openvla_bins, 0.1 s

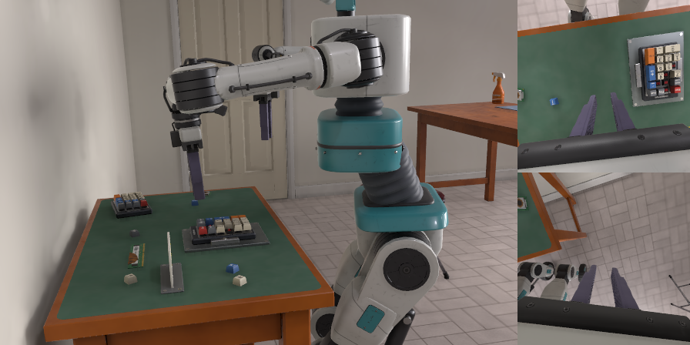R 26 -122 1743, 4 97 22, 24 -23 94, 33. L -147 49 1300, 12 97 23, 19 20 -96, 31. Base. Camera 1181, -4 -97 -22

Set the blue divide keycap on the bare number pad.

128 128 128 128 128 128 66 126 127 148 128 129 124 62 128 128 128
